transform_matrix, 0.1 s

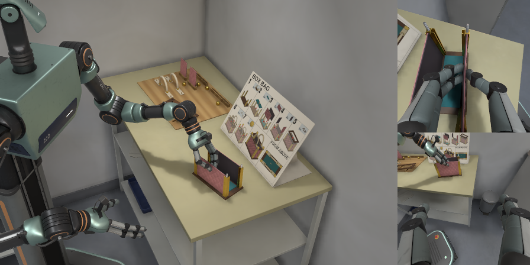R 411 -152 216, 50 71 -50, 82 -58 0, 126, tips 0 -75 146, 12 74 147, -12 74 147. L 565 261 102, 55 -32 -77, -52 -85 -2, 0, tips 0 10 146, 12 -7 147, -12 -6 147. Base. Camera 863 -947 1251, -22 75 -62, 96 29 1
right matrix: 0.292 0.815 0.500 0.411 0.405 -0.579 0.707 -0.152 0.866 -0.004 -0.500 0.216; gripper: 0.126; thumb: 0.000 -0.075 0.146; index: 0.012 0.074 0.147; middle: -0.012 0.074 0.147
left matrix: 0.652 -0.518 0.553 0.565 -0.411 -0.855 -0.316 0.261 0.637 -0.021 -0.771 0.102; gripper: 0.000; thumb: 0.000 0.010 0.146; index: 0.012 -0.007 0.147; middle: -0.012 -0.006 0.147
base: 0.000 0.000 0.000

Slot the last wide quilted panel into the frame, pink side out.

right matrix: 0.293 0.815 0.500 0.412 0.406 -0.579 0.707 -0.152 0.866 -0.004 -0.501 0.216
left matrix: 0.652 -0.518 0.553 0.566 -0.411 -0.855 -0.315 0.260 0.637 -0.022 -0.771 0.099; thumb: 0.000 0.005 0.144; index: 0.012 -0.004 0.146; middle: -0.012 -0.003 0.145
